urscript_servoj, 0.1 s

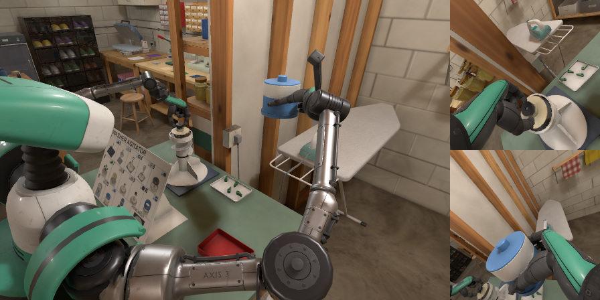R joints 105 54 -69 81 114 -49 56, 624 -152 484, 7 93 -37, 100 -9 -2, 91, tips 16 -10 124, 20 96 126, 3 96 126, -13 93 122, -28 94 107. L joints 124 64 -108 89 94 -62 13, 587 327 268, -1 1 -100, -97 23 1, 23, tips 15 -21 124, 15 -73 125, 6 -43 72, -10 -40 62, -21 -39 56. Torso joints 254. Base. Camera -12 -541 738, 61 61 -50, 71 -71 0
servoj([1.8251, 0.9359, -1.2084, 1.4080, 1.9856, -0.8494, 0.9768]) # right
rq_move(12) # right
set_thumb([0.016, -0.010, 0.124]) # right
set_index([0.020, 0.096, 0.126]) # right
set_middle([0.003, 0.096, 0.126]) # right
set_ring([-0.013, 0.093, 0.122]) # right
set_little([-0.028, 0.094, 0.107]) # right
servoj([2.1627, 1.1143, -1.8766, 1.5602, 1.6335, -1.0813, 0.2216]) # left
rq_move(195) # left
set_thumb([0.015, -0.021, 0.124]) # left
set_index([0.015, -0.073, 0.125]) # left
set_middle([0.006, -0.043, 0.072]) # left
set_ring([-0.010, -0.040, 0.062]) # left
set_little([-0.021, -0.039, 0.056]) # left
set_torso([0.254])
set_base([0.000, 0.000, 0.0000])

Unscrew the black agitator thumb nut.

servoj([1.8257, 0.9359, -1.2079, 1.4073, 1.9865, -0.8499, 0.9766]) # right
rq_move(51) # right
set_thumb([0.016, 0.024, 0.128]) # right
set_index([0.020, 0.076, 0.127]) # right
set_middle([0.004, 0.083, 0.126]) # right
set_ring([-0.012, 0.089, 0.123]) # right
set_little([-0.028, 0.095, 0.107]) # right
servoj([2.0666, 1.0732, -1.7878, 1.3618, 1.9679, -1.1343, -0.4207]) # left
rq_move(194) # left
set_thumb([0.015, -0.020, 0.124]) # left
set_index([0.016, -0.073, 0.125]) # left
set_middle([0.006, -0.043, 0.074]) # left
set_ring([-0.010, -0.040, 0.063]) # left
set_little([-0.021, -0.039, 0.058]) # left
set_base([0.000, 0.000, 0.0002])
